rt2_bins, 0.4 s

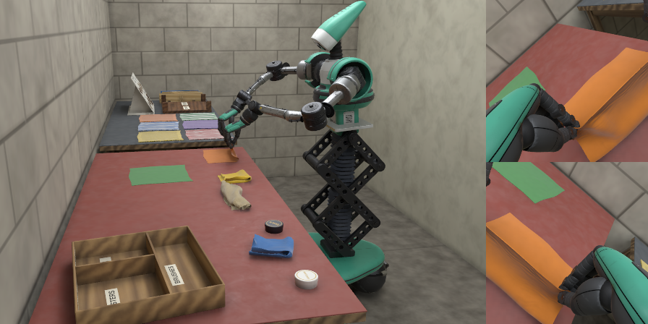R 546 -160 85, 5 11 -99, 97 25 7, 0, tips 13 41 125, 17 52 126, 4 51 126, -13 47 122, -27 49 110. L 546 47 82, 5 -11 -99, -97 23 -8, 0, tips 16 -44 124, 25 -50 126, 2 -46 125, -13 -47 121, -27 -48 110. Base. Camera 853 2248 641, -16 -95 -28, -99 16 0

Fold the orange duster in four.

0 147 129 113 123 160 128 255 128 128 128 128 128 128 128 128 128 128 128 128 128 128 128 147 128 113 131 160 128 254 128 128 128 128 128 128 128 128 128 128 128 128 128 128 128 128 128 128
